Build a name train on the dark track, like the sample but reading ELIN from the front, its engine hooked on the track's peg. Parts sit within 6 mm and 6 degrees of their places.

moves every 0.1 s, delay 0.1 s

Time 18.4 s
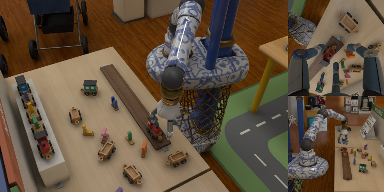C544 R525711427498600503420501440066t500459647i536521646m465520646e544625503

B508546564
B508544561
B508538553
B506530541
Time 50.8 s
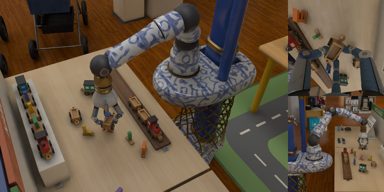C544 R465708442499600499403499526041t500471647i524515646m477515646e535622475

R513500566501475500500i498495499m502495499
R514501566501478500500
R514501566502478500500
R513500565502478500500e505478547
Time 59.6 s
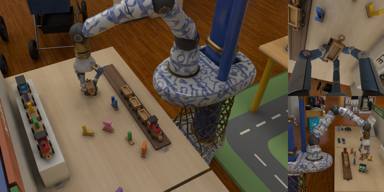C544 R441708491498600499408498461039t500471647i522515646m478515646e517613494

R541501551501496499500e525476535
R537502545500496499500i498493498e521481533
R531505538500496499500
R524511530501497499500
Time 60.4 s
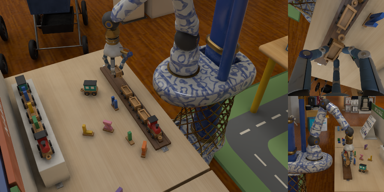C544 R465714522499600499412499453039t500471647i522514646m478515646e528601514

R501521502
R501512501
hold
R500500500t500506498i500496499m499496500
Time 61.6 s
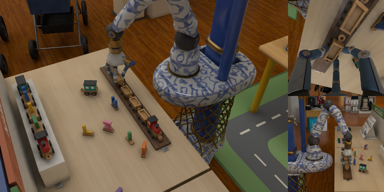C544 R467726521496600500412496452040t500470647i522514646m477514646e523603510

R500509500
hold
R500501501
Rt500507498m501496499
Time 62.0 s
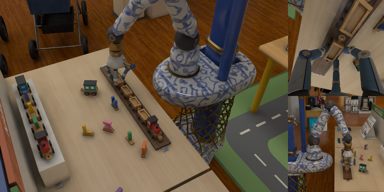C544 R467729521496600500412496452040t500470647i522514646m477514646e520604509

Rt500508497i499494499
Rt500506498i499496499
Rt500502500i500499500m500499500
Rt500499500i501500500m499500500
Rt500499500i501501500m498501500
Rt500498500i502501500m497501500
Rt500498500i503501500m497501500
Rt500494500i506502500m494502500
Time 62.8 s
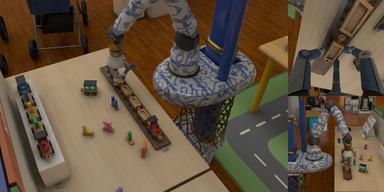C544 R467730521496600500412496452044t500468647i524516646m475516646e520605509

Rt500493499i508503500m493503500
Rt500495499
Rm496502500
hold
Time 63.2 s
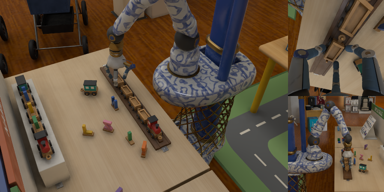C544 R467730521496600500412496452058t500462646i531519646m469518646e520605509

Rt500501500i501500500
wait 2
R499491499
R497481499t500499500i502501500m499500500
R490474496500503500500
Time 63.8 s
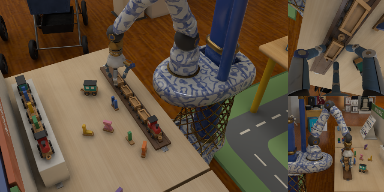C544 R467728521496600500412496452059t500462646i532519646m467519646e521604509

R482474494500509499500e507500494
R481481494500525499500e500505484
R485491495500540499500e496510476
R485497495500548499500
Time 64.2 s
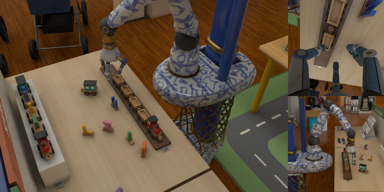C544 R460718519497600500403497476062t500461646i534520646m466519646e525604508

R482498494500550499500
R478497494500550500500
R475497493500550500500
R474497492499550500500e482526472
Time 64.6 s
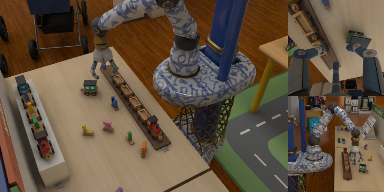C544 R453717517499600502407498538062t500461646i534520646m466519646e520611496

R474497492499550500500
R474497493499549501500
R476498493499547501500
R482499494499542501500
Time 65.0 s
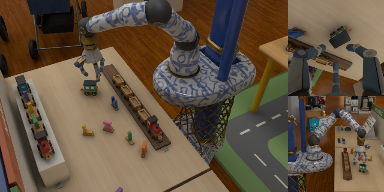C544 R443716514500600501456499590062t500461646i534520646m466519646e512622485

R488500496499533501500e491516490
R492506498499519501500
R493511498
R496509499
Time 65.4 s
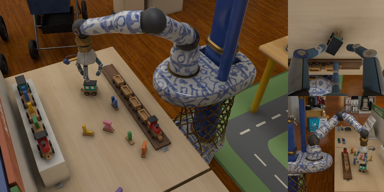C544 R436717511500600500503500600062t500461646i534520646m466519646e508629481

hold
R500500500
hold
R500501500
R502507501
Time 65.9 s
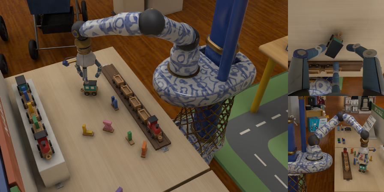C544 R435719511500600500503500600062t500461646i534520646m466519646e507630481

R502513502
R502517501
R501518501t500502500i498499500m502499500
R501517500t500508500i493496500m507496500
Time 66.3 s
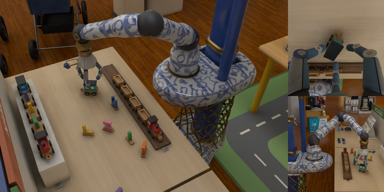C544 R436724511500600500503500600062t500461646i534520646m466519646e505631480

R501514500t500512500i490494500m510494500
R500508500t500510500i490494500m509495500
Rt500502499i497498499m504498499
Rt500503498i496497498m505497498
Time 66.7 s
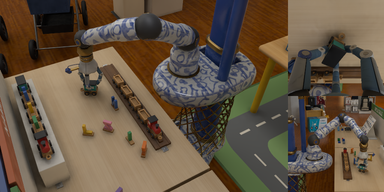C544 R436730511500600500502500600044t500470647i526516646m474515647e504633480

Rt500504498i498497498m503496498
Rt500507499i496496499m504495499
hold
Rt500507498
Rt500506498i497496499
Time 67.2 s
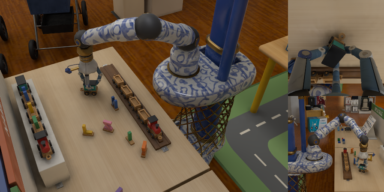C544 R436730512500600500502500600041t500471647i524515646m477514646e504633480

Ri498495499m503495498
hold
R501498500
R501490500500500499500
R502480503500499499500m501495499e506494501
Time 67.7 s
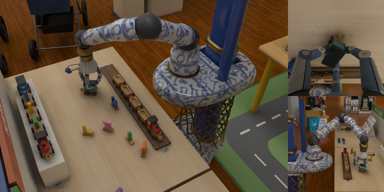C544 R436729511500600500502500600040t500470647i524514646m477514646e504633480

R507471511500497500500
R512468519500492500500
R512476519500475500500
R510490516500458499500i499496499m501495499
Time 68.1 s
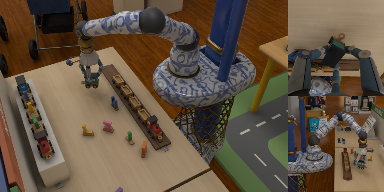C544 R439719516500600500497500600040t500470647i524514646m477514646e508627482

R510497516500449499500e502480522
R511499519500448499500
R514499522500447500500
R516500525500447499500
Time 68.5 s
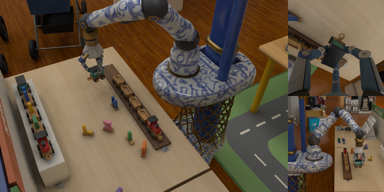C544 R443716522500600500443500582040t500470647i524514646m477513646e510618492

R517500527500448499500e505482530
R517500527500448499500e506484529
R516499524500449499500e507485528
R513499521500452499500e506487525
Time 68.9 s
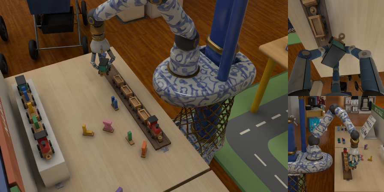C544 R450716534501600500401501510040t500470647i524514646m477513646e512610505

R510502516500462500500e504492519
R508505512500474500500
R506510508501486500500
R504514506
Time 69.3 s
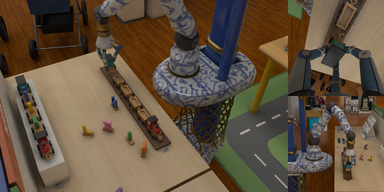C544 R454717541501600501409501459040t500470647i524514646m477513646e514606514

R502511503
hold
hold
hold
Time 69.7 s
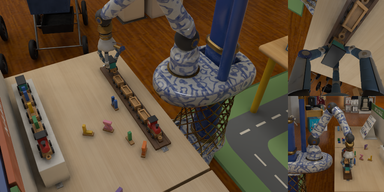C544 R456721543501600502412502452040t500470647i524514646m477513646e512607514

R500503496
R500506492
R500508493
R500509497
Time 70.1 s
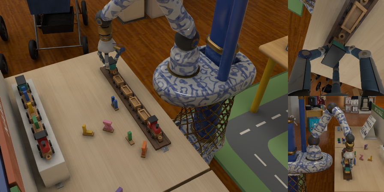C544 R456722542501600502412502452040t500470647i524514646m477513646e511607513

R500509500t500507498i500495499
R500508500
R500505500
hold
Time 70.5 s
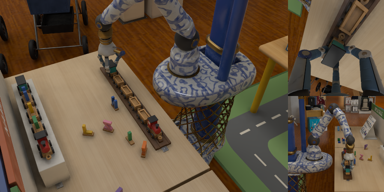C544 R456726541501600502412502452041t500470647i524514646m477513646e509609512

hold
hold
Rt500504499i500498500m500498500
Rt500501500i499500500m501500500
Rt500499500i501500500m499500500
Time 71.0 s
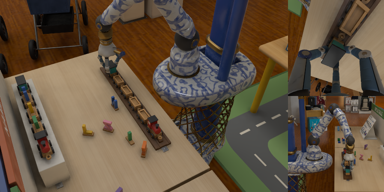C544 R456727541501600502412502452041t500470647i524514646m477513646e509609512

Rt500498500i502501500m498500500
Rt500498500i503501500m497501500
Rt500497500i503501500m497501500
Rt500494499i506503500m493504500
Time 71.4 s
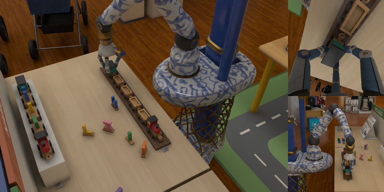C544 R456727541501600502412502452046t500467647i526515646m475515646e509609512

Rt500495499i506503500
Rt500497500i505503501
Rm497502500
hold
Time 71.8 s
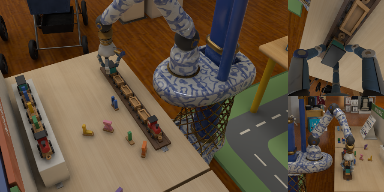C544 R456727541501600502412502452059t500462647i532519647m468519646e509609512

hold
R500490500
R500479497
R498469485
R494466470t500503500i497498500m502499501
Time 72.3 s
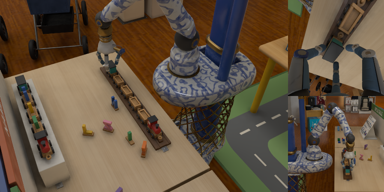C544 R456722540501600502412501452060t500462647i532519647m467519646e512607513

R490476453500501499500t500509500i492496500m507496501e516498484
R488490441500503499500t500513500i489494500m510494500e507505475
R486498434500503500500t500513500i489494500m511493500e502509472
R487499433t500503499i496497499m504497499e500511472
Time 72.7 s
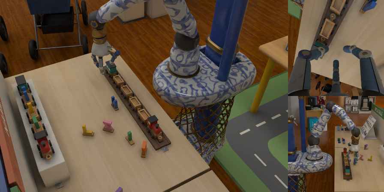C544 R452713519501600502411502454042t500472647i524514647m474515647e519606507

R487500433499502500500t500506498i492495497m509495497e499514471
R486501433499502500500t500502500i498499500m503498500
R486500433499502501500t500504499i497498499m504498499
R486500432499502501500t500504499i495497499m504498499
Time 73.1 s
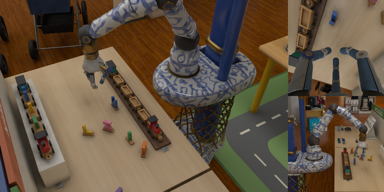C544 R446712491501600502410502457027t500478646i518511646m481511646e518612495

R486500433499502501500t500500501i499500500m501500500
R486501433498502500500t500502500i497498499m503498499
R488500439498502500500t500498501i504502501m497502501e491527475
R489502446499502501500i503502501
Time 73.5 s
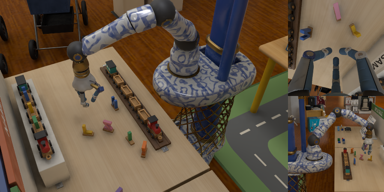C544 R441712463501600501409502459022t500480646i516509645m484509645e515621484

R491508457499501501500
R493515469m499501501
R495519483
R498519493
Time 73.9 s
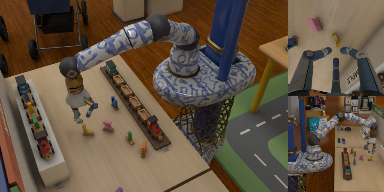C544 R438717446501600501408501461028t500478646i518511646m481511646e511632476

R499512499
R500504501
R500501501
R500500500
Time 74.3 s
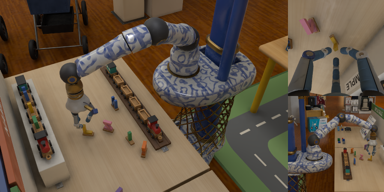C544 R438721446501600501408501461028t500478646i518511646m481511647e510635474

R500501500
R501505500
R502511499500501501500
R501515499
R501516500t500502500i499499500m502498500
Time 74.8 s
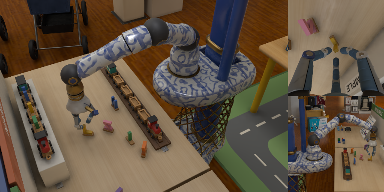C544 R438722446500600500408501461028t500478646i518511646m481511647e510635474

R500514500t500505500i497498500m504497500
R500511500
R500506500t500505500i497498500m504498500
Rt500504500i497498500m504498500
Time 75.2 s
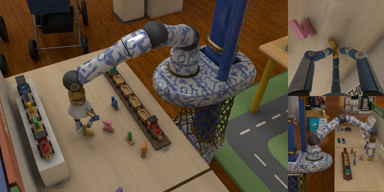C544 R438729445500600500408500461021t500482646i516510646m484509647e509637473

R500500500i497498500
Rt500505500i497498500m505497500
Ri496498500m505497500
Rt500499500m500500499
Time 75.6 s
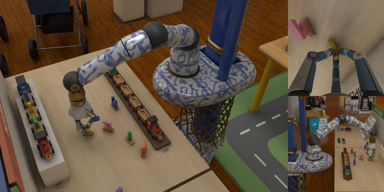C544 R438730445500600500408500461013t500486647i513508646m487507647e509637473

Ri496498500m500500499
Rt500505498i497498498m506496497
Rt500508497i495497497m509494496
Rt500506498i497498498m507495497
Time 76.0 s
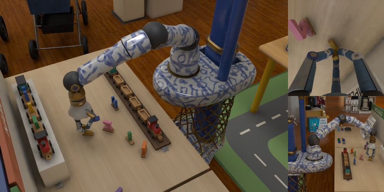C544 R438730445500600500408500461011t500486647i510506646m488507647e509637473

hold
hold
R500490500
R501478501
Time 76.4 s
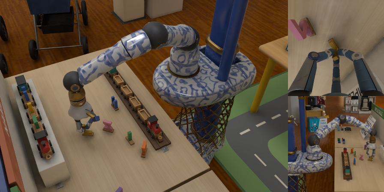C544 R438730445500600500408500461009t500487647i510506646m489507647e509637473

R503464502
R507454505499499500500e513478509
R517453512499496499500
R527461518499490499500t500506498i496498498m507494497
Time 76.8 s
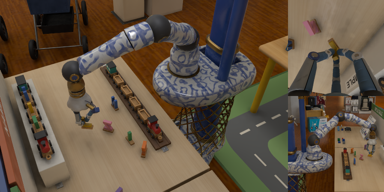C544 R439716446499600500408499461009t500487647i510506646m489507647e513631476

R528475519498474498500t500507497i495498497m508494496
R525488517497458496500
R525496517497451495500
R529499519498449495500e506481523
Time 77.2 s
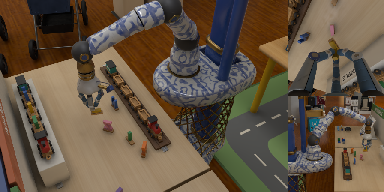C544 R450705453502600497427499431009t500488647i510506646m489507647e520617485

R535499523499449494500e510482522
R539500526499449494500e512482524
R541500527500450494500
R542500526502450494500
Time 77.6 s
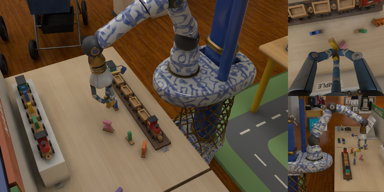C544 R464704463511599499493500400009t500488647i510506645m489508647e524609496

R541500525503449494500
R537500524504451494500
R527500517504457495500
R517502510503466497500i496498498m508493495
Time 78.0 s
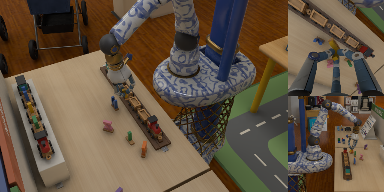C544 R481704474515598512561501421009t500488647i510506645m489508647e531602506

R515511509502480498500
R516518511
R511521508501499500500i497499499m507494496
R505519503m508493495
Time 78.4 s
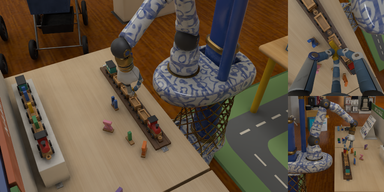C544 R488708478512597519583500444009t500488647i510506646m490507647e533601509

R501512501m507494496
Rt501505498i498499499m506494496
R500500500
hold
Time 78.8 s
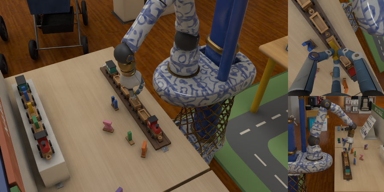C544 R490714480512597520583501444009t500488647i510506646m490508647e532602507

hold
R499504500498501499500
R499509500497502498500
R499510500
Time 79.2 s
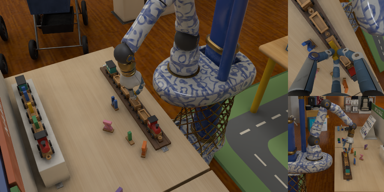C544 R490715479513597519583500444009t500487647i511506646m490508647e532602506

R500508499
R501506500
R500504500
R499503500
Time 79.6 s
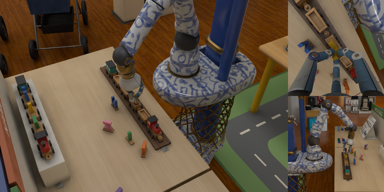C544 R490718479514597517582498443009t500487647i511506646m490508647e530603505

R499501499499500500500e502501496
R500500498498500501500e503500499
R501500498497500502500
R501500500495500505500
